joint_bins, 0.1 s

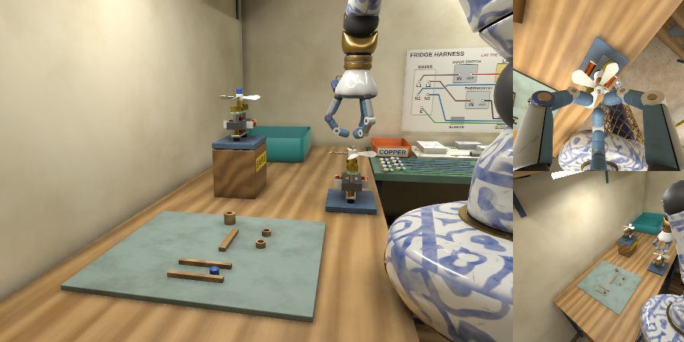R joints 3 27 -57 112 28 57 95, 330 -304 160, 1 3 -100, -98 -20 -2, 18, tips 0 -17 132, 15 8 132, -15 8 132. Torso joints 492. Base. Camera 211 558 290, 37 -90 -24, -92 -38 -1

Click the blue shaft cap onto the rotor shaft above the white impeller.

110 119 122 133 120 129 144 34 128 128 128 128 128 128 128 128 128 128 128 128 128
